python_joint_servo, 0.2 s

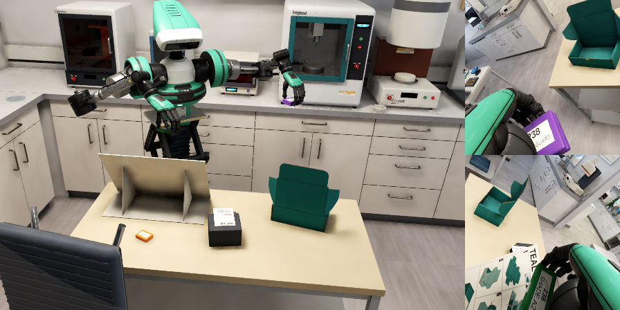R joints 58 69 -33 120 75 -76 18, 473 -240 1194, 14 0 -99, 90 42 12, 85, tips 15 -5 125, 22 95 125, 4 96 125, -12 94 121, -28 90 109. L joints -4 80 32 119 75 -84 28, 423 405 1190, 0 0 -100, -100 -9 0, 53, tips 15 -13 124, 21 -80 125, 4 -81 125, -12 -82 121, -27 -78 109. Torso joints 350. Base. Camera 1858 -796 1818, -76 47 -45, 51 86 3
right.servo_j([1.004, 1.208, -0.575, 2.102, 1.302, -1.324, 0.311])
right.gripper.move(0.085)
right.move_thumb(0.015, -0.005, 0.125)
right.move_index(0.022, 0.095, 0.125)
right.move_middle(0.004, 0.096, 0.125)
right.move_ring(-0.012, 0.094, 0.121)
right.move_little(-0.028, 0.090, 0.109)
left.servo_j([-0.077, 1.399, 0.556, 2.075, 1.308, -1.470, 0.493])
left.gripper.move(0.053)
left.move_thumb(0.015, -0.013, 0.124)
left.move_index(0.021, -0.080, 0.125)
left.move_middle(0.004, -0.081, 0.125)
left.move_ring(-0.012, -0.082, 0.121)
left.move_little(-0.027, -0.078, 0.109)
torso.move(0.350)
base.move(0.000, 0.000, 0.000)

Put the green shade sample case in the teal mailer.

right.servo_j([1.001, 1.215, -0.572, 2.107, 1.305, -1.322, 0.312])
right.gripper.move(0.070)
right.move_thumb(0.015, 0.017, 0.126)
right.move_index(0.021, 0.080, 0.126)
right.move_middle(0.004, 0.092, 0.125)
right.move_ring(-0.011, 0.091, 0.122)
right.move_little(-0.028, 0.092, 0.108)
left.servo_j([-0.077, 1.392, 0.562, 2.081, 1.304, -1.478, 0.493])
left.gripper.move(0.038)
left.move_thumb(0.016, -0.034, 0.121)
left.move_index(0.021, -0.069, 0.124)
left.move_middle(0.004, -0.075, 0.124)
left.move_ring(-0.012, -0.077, 0.121)
left.move_little(-0.027, -0.077, 0.109)
base.move(0.029, 0.027, -0.065)
